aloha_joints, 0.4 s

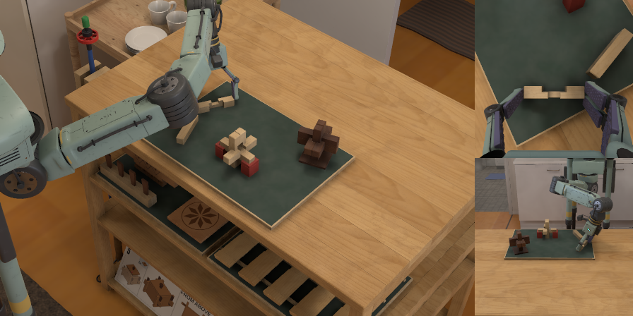R joints 28 108 -96 78 100 -108 -24, 779 35 32, -11 -35 -93, -95 31 0, 101. Torso joints 592. Base. Camera -163 -1250 1380, 44 56 -70, 79 -61 1
[0.486, 1.891, -1.675, 1.367, 1.750, -1.885, -0.420, 0.84, 0.592, 0.000, 0.000, 0.000]

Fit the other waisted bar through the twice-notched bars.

[0.490, 1.897, -1.669, 1.370, 1.752, -1.890, -0.427, 0.78, 0.592, 0.000, 0.000, 0.000]
